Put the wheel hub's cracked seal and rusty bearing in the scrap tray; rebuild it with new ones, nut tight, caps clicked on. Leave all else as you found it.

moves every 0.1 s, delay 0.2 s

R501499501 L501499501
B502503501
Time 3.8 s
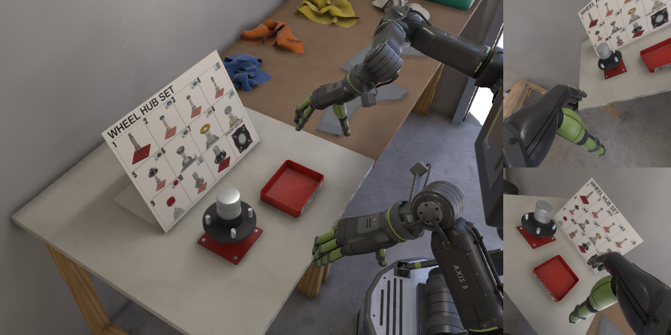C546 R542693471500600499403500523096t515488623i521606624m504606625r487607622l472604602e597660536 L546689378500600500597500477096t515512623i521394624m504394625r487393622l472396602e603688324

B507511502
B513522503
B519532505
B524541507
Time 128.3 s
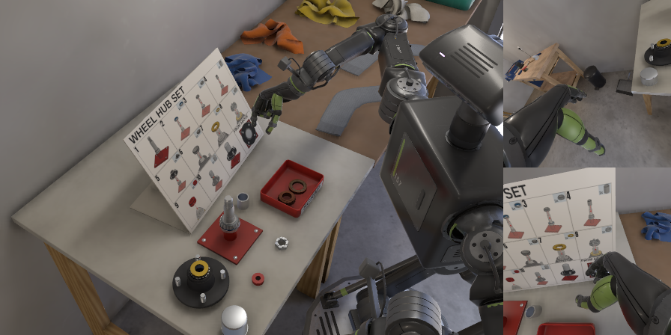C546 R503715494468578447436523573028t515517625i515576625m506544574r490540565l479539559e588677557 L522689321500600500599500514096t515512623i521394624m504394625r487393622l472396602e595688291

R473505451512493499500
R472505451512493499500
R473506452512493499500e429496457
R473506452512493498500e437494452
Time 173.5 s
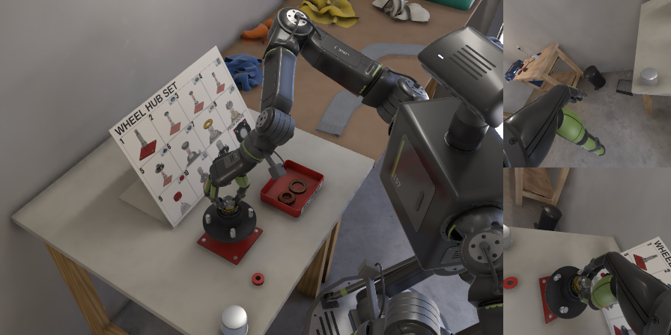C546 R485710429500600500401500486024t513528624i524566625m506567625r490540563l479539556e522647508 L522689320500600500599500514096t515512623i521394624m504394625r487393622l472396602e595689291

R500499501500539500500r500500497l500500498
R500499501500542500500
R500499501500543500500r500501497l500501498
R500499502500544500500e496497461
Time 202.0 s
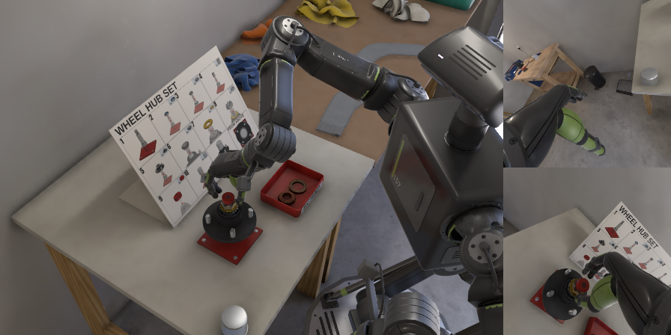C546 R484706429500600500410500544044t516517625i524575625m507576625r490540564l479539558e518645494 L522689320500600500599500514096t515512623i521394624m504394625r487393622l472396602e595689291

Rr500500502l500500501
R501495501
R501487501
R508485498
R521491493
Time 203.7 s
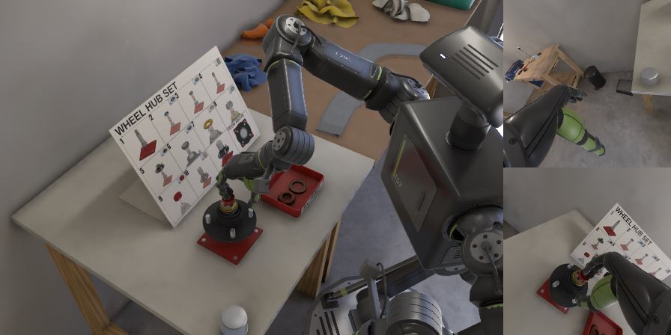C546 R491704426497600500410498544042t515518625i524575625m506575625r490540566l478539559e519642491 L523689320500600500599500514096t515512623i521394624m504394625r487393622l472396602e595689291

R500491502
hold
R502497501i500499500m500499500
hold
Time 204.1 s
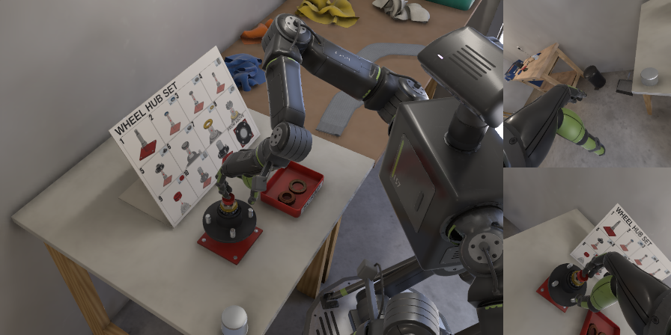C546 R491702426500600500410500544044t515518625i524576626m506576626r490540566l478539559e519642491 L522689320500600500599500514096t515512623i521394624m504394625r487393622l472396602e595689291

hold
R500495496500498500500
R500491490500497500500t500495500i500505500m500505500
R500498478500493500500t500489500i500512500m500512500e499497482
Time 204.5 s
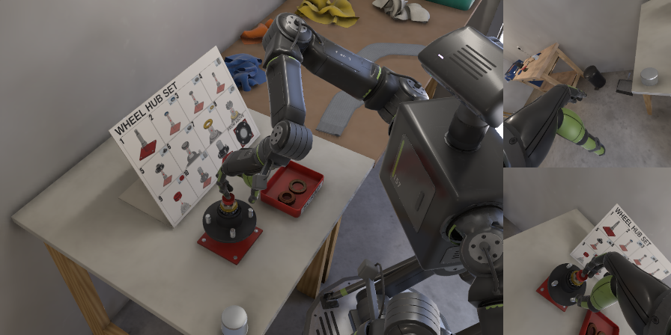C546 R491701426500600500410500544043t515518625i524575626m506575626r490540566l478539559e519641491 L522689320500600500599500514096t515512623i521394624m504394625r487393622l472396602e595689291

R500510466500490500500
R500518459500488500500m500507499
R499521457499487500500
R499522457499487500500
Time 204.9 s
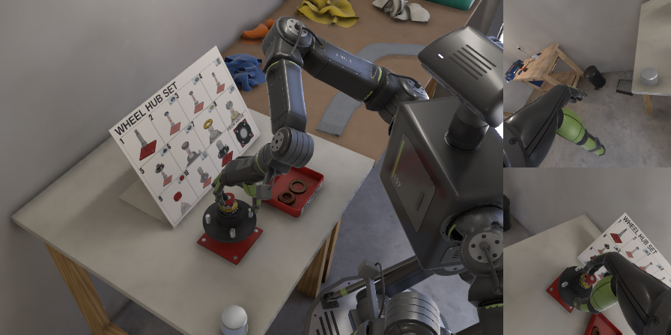C546 R491703414500600501406500533063t515508625i524586626m506586626r490540566l478539559e518642480 L522689320500600500599500514096t515512623i521394624m504394625r487393622l472396602e595689291

R500522457499487500500
R500522457499487501500
R500522457499487501500
R499522456499487500500e498529467
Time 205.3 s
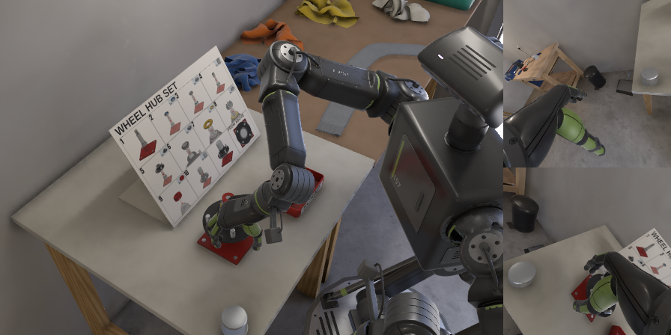C546 R490713395501600501401501514066t515507625i524587626m506587625r490540566l478539559e516649465 L522689320500600500599500514096t515512623i521394624m504394625r487393622l472396602e595689291

R499521457499488500500e496543472
R499519462499489500500e498545475
R499516469499491501500e502536477
R500509483499494501500e502521487
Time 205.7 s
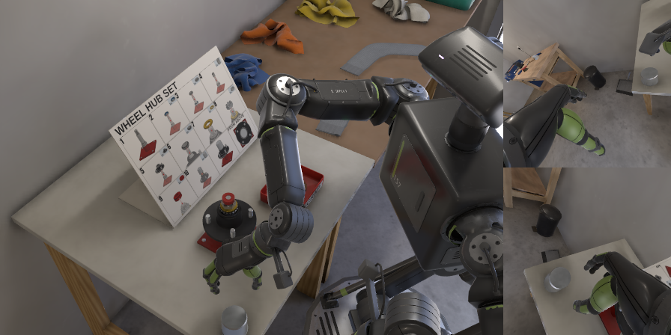C546 R489723374501600501400501493066t515507625i524587626m506587625r490540566l478539559e515665453 L522689320500600500599500514096t515512623i521394624m504394625r487393622l472396602e595689291

R501502495
hold
hold
hold
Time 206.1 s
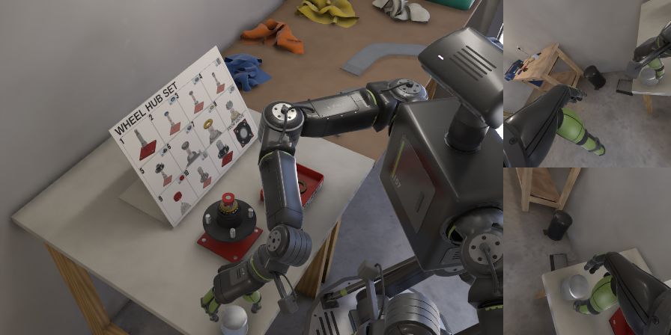C546 R489726369500600500401500488066t515507625i524587626m506587625r490540566l478539559e515670449 L522689320500600500599500514096t515512623i521394624m504394625r487393622l472396602e595689291

hold
R500507502e499512500
R500515502e499521500
R499519502e500526500
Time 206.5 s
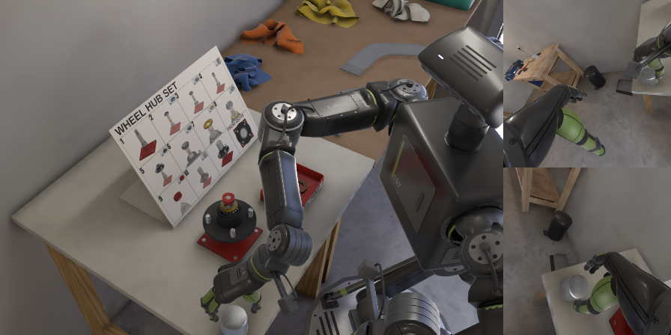C546 R489728369500600500401500488066t515507625i524587626m506587625r490540566l478539559e515672450 L522689320500600500599500514096t515512623i521394624m504394625r487393622l472396602e595688291

R499520502e500526500 Le501500500
R500516502e501518499
R501512501
R501507501
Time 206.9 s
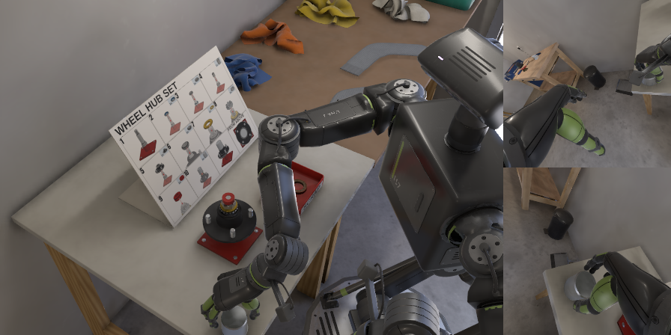C546 R488736369500600500401500488066t515507625i524587626m506587625r490540566l478539559e515682450 L522689320500600500599500514096t515512623i521394624m504394625r487393622l472396602e595688291

hold
hold
Rt500503500i500496500m500495501
hold
Ri500496500m500495500
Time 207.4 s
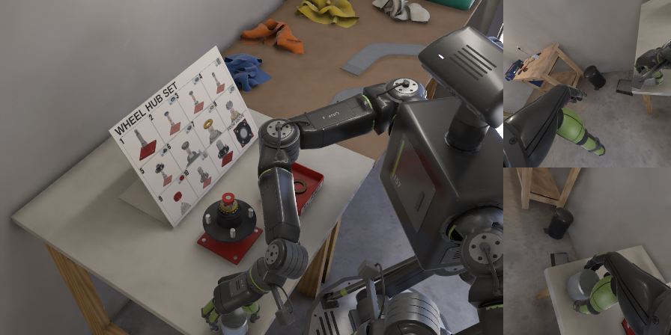C546 R488738369500600500401500488065t515507625i524586626m506587625r490540566l478539559e515683450 L522689320500600500599500514096t515512623i521394624m504394625r487393622l472396602e595688291

Rt500503500i500496500m500495500
Ri500495500m500494500
Rt500503500i500495500m500495500
Rt500498500i500495500m500500499
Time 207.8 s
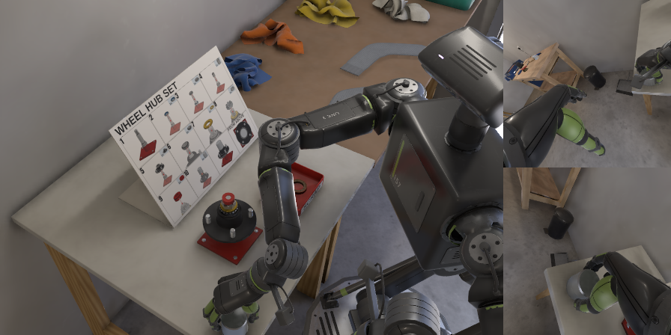C546 R488738369500600500401500488055t515510625i524581626m506580626r490540566l478539559e515683450 L522689320500600500599500514096t515512623i521394624m504394625r487393622l472396602e595688291

Rt500500499i500499500m500498500
Rt501520498i499492499m500490498r500500498l501501499
Rt503540491i498483497m499481495r500500497l501501497
Rt504551483i498476494m499476491
Rm499475490r500500497l501500497
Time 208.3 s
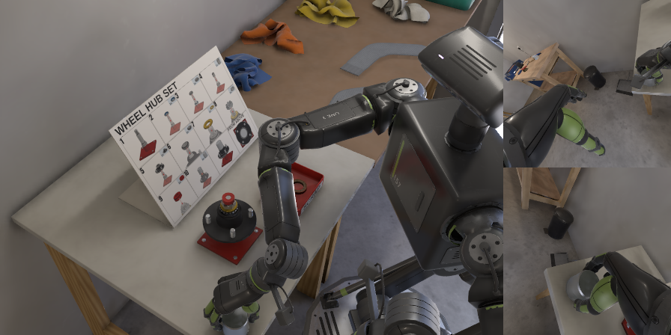C546 R488738369500600500401500488052t516511624i524578626m506578626r490540565l479539559e515683450 L522689320500600500599500514096t515512623i521394624m504394625r487393622l472396602e595688291

Rt504550481i497472492m500472489r500500497
Rl500500498
Rr500500497l500500498
hold
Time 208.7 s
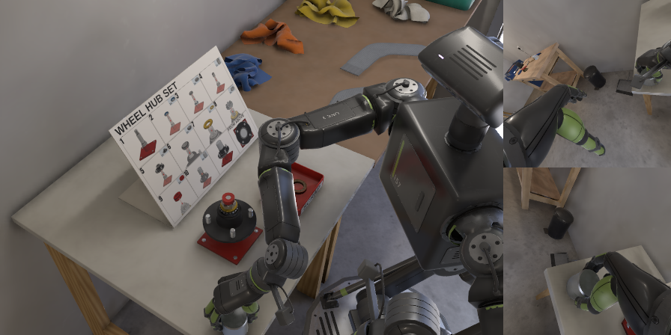C546 R488738369500600500401500488049t515513625i524577625m506577625r490540561l479540555e515683450 L522689320500600500599500514096t515512623i521394624m504394625r487393622l472396602e595688291

Rm499472490r500501497l500501498
R501496501
R501491501
R501483504500501500500r500501498l500501498
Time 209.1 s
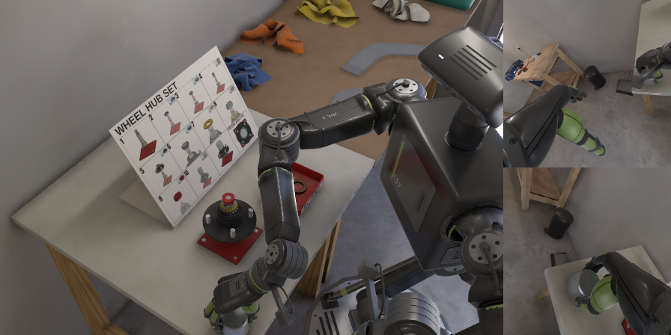C546 R488737369500600500401500488049t515513624i524577625m506577625r490541558l478541552e515683450 L522689320500600500599500514096t515512623i521394624m504394625r487393622l472396602e595688291

R500476510500502500500
R500472520500505500500
R499469531500508500500t505550481r500502499
R498468539500510500500
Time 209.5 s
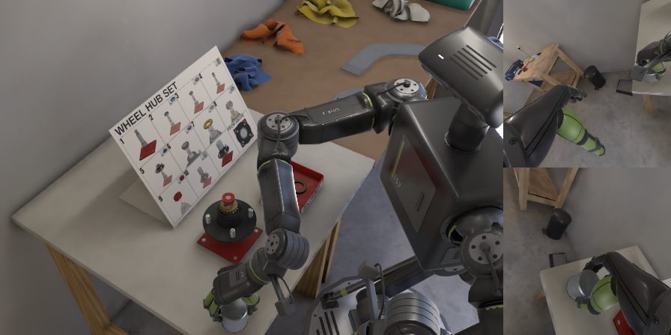C546 R488729373500600500400500492049t515513624i524577625m506577625r490541556l478541551e513678453 L522689320500600500599500514096t515512623i521394624m504394625r487393622l472396602e595688291

R498469543500512500500
R498470543500512500500
R498470543501511500500e499471528
R498469543501511500500e503460529
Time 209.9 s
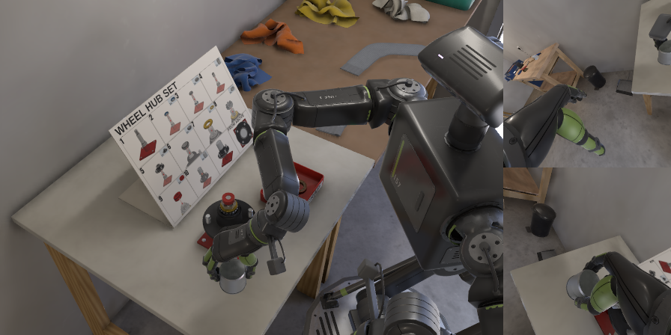C546 R487716390499600499400500508049t515513624i524577625m506577625r490543556l478541551e511670466 L522689320500600500599500514096t515512623i521394624m504394625r487393622l472396602e595688291

R498469543501512500500e507457530
R498469543500512499500e510460530
R498470543500512499500e512464529
R498471543501512500500e515466528
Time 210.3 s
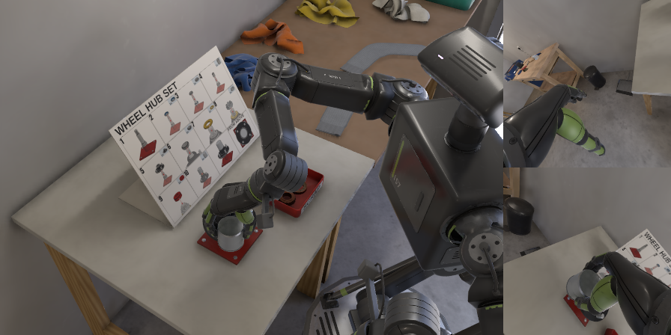C546 R486703409499600499403500525049t515513624i524577625m506577625r490543556l478541551e513653480 L522689320500600500599500514096t515512623i521394624m504394625r487393622l472396602e595689291

R498473542501511500500e518467527
R499481535500509499500e516475524
R500495525500507499500
R500511515501504500500
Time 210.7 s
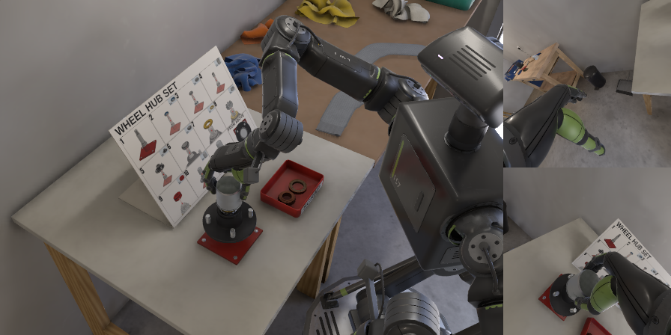C546 R485692427500600499409500542049t515513624i524577625m506577625r490543556l478541551e520640492 L522689320500600500599500514096t515512623i521394624m504394625r487393622l472396602e595689291

R499523506
R500528501
R501526501
R501518501
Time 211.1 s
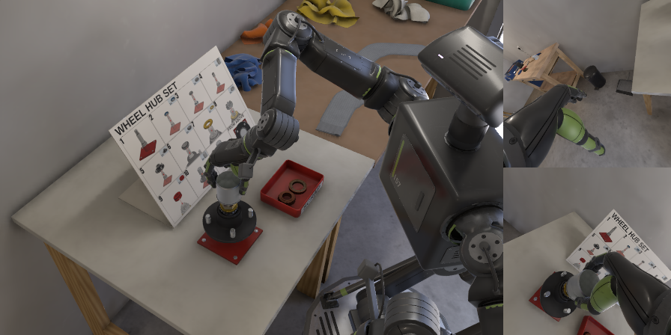C546 R485701429500600500410500544049t515513624i524577625m506577625r490543556l478541551e519643494 L522689320500600500599500514096t515512623i521394624m504394625r487393622l472396602e595689291

hold
R501500501
hold
hold
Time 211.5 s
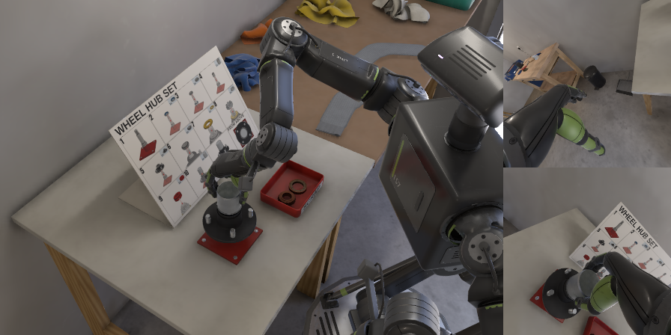C546 R485706429500600500410500544049t515513624i524577625m506577625r490543556l478541551e518646494 L522689320500600500599500514096t515512623i521394624m504394625r487393622l472396602e595688291

R503502499502500505500
R505506498504500510500
R505506498503500508500
R502505500
R498504503
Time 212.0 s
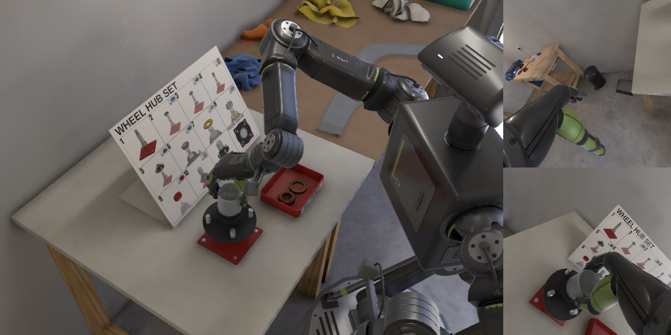C546 R486708429491600504410490543049t515513624i524577625m506577625r490543556l478541551e517645491 L522689320500600500599500514096t515512623i521394624m504394625r487393622l472396602e595688291

R496502504500500499500
R496501504498500494500
R496501503495500491500
R497500503496500493500
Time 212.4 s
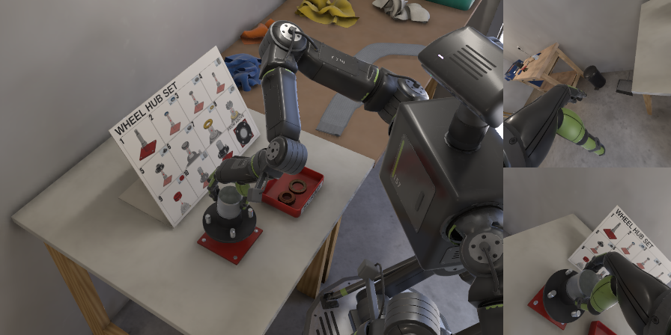C546 R485709429492600504410491543049t515512624i524576625m506576625r490543556l478541551e517647492 L522689320500600500599500514096t515512623i521394624m504394625r487393622l472396602e595688291

hold
R501499501t506551481
hold
hold
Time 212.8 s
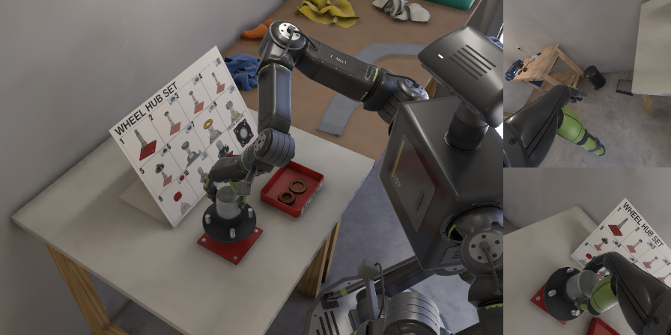C546 R484710429501600500410501544049t515512624i524576625m506576625r490543556l478541551e517648494 L522689320500600500599500514096t515512623i521394624m504394625r487393622l472396602e595689291

R501502501
R502505500
R502507500
R502509501
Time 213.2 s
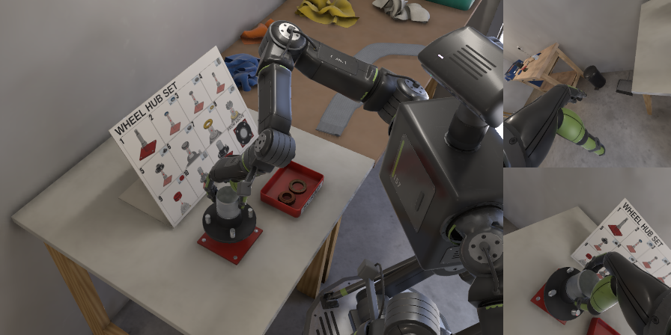C546 R484710429500600500410500544049t515512624i524576625m506576625r490543556l478541551e517648494 L522689320500600500599500514096t515512623i521394624m504394625r487393622l472396602e595688291

hold
R501508501
hold
hold
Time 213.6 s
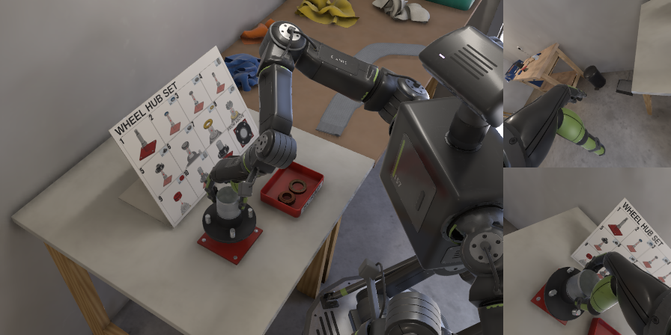C546 R484710429499600499410500544049t515512624i524576625m506576625r490543556l478541551e517648494 L522689320500600500599500514096t515512623i521394624m504394625r487393622l472396602e595688291

R501502501
R501497501
R501496501
hold
hold
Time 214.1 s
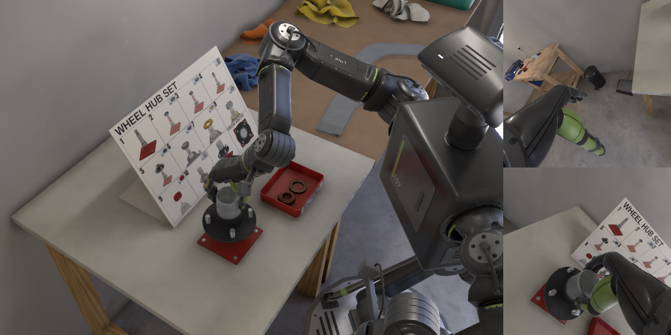C546 R484710429501600500410501544049t516512624i524576625m506576625r490543556l478541551e517648494 L522689320500600500599500514096t515512623i521394624m504394625r487393622l472396602e595689291

R502498500
R502499500t503540489i498480495m500479493
Rt501514498i499493499m500493498
Rt500499500i500501500m500501500
Rt500497500i500503500m500503500
R501499501t500495500i500504500m500504500
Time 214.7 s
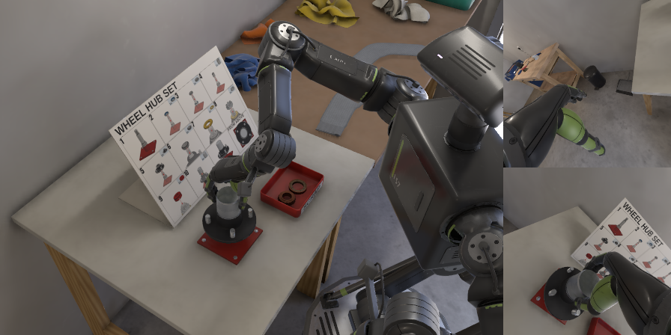C546 R484710429500600500410500544051t515512624i524578625m506578626r490543556l478541551e517648494 L522689320500600500599500514096t515512623i521394624m504394625r487393622l472396602e595688291

Rt500487499i499514500m500514500r500498504l500499503
Rt500492500m501514500
Rt500497500i500506500m501506500r500498507l501498506
R501498502t500496500i500505499m501505499r500500504l501499503
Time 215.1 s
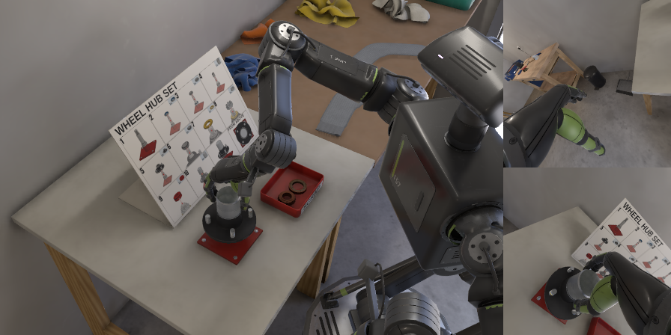C546 R485710429500600500410500544070t515503624i524588626m506588626r490542558l478541552e517648494 L522689320500600500599500514096t515512623i521394624m504394625r487393622l472396602e595688291

R501487501t500493500i500507500m500507500r500500503
R501475501r500500502l500500502
R504464500m500504500
R508459498r500500502
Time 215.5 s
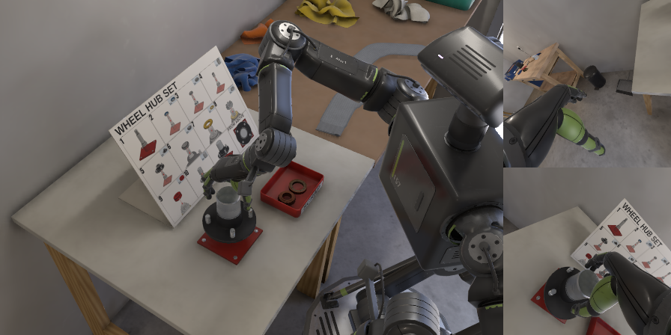C546 R485705429500600500410500544089t515495624i524599625m506598626r490541563l479539556e518646494 L522689320500600500599500514096t515512623i521394624m504394625r487393622l472396602e595688291

R519462493r500500502l500500502e514471491
R531469487e518464485
R540477483r500499501e521463480
R543485482501500500500e518471478
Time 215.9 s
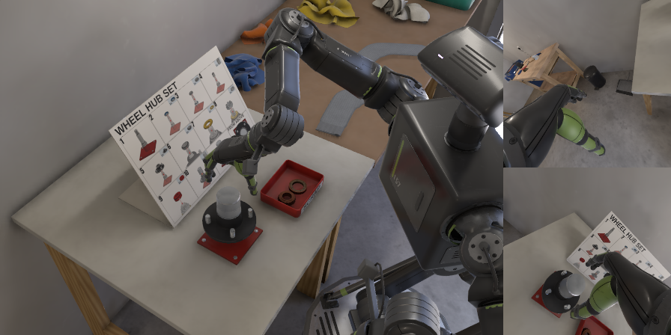C546 R490690426500600500410500544090t515494624i524599625m506599625r490541565l478539559e524634491 L522689320500600500599500514096t515512623i521394624m504394625r487393622l472396602e595688291

R538490484e512483480
R529493488e511486484
R516496495e509489491
hold
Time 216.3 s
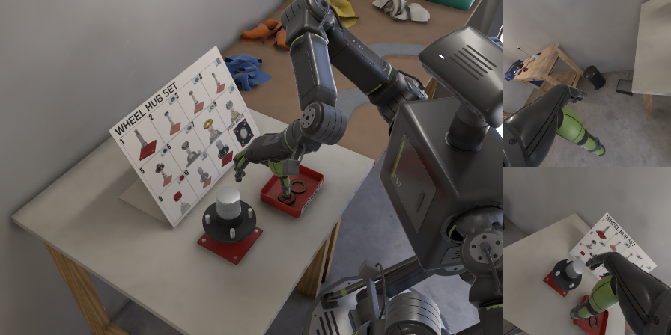C546 R507684418500600500410500544091t515494624i524599625m506599625r490540566l478539559e530624483 L522689320500600500599500514096t515512623i521394624m504394625r487393622l472396602e595689291

R501499501
hold
hold
hold
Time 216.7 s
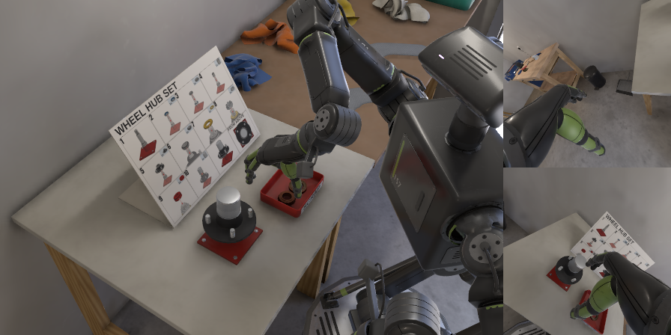C546 R509684417500600500410500544091t515494624i524599625m506599625r490540566l478539559e531623482 L522689320500600500599500514096t515512623i521394624m504394625r487393622l472396602e595689291

hold
hold
hold
hold
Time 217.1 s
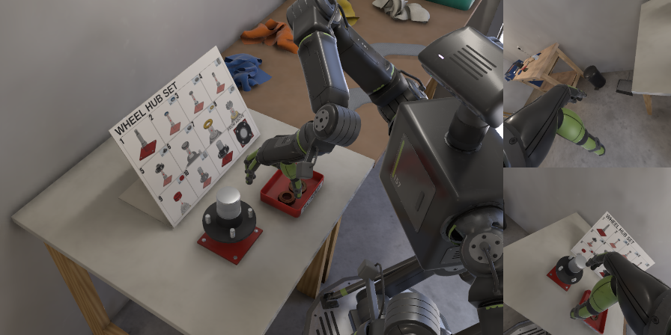C546 R509684417500600500410500544091t515494624i524599625m506599625r490540566l478539559e531623482 L522689320500600500599500514096t515512623i521394624m504394625r487393622l472396602e595689291

hold
hold
hold
hold
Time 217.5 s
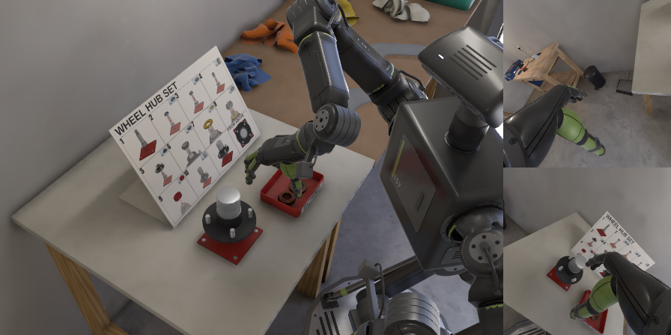C546 R509684417500600500410500544091t515494624i524599625m506599625r490540566l478539559e531623482 L522689320500600500599500514096t515512623i521394624m504394625r487393622l472396602e595689291

done
